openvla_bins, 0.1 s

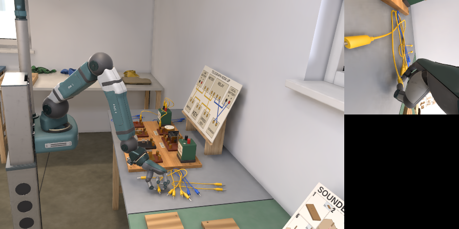R -54 325 1297, 12 95 -29, 97 -4 26, 1, tips 18 35 107, 18 58 108, 7 44 63. Base. Camera 755, 7 -94 -33

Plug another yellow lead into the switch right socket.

129 122 126 128 128 128 0 128 128 128 128 128 128 128 128 128 128 128 128
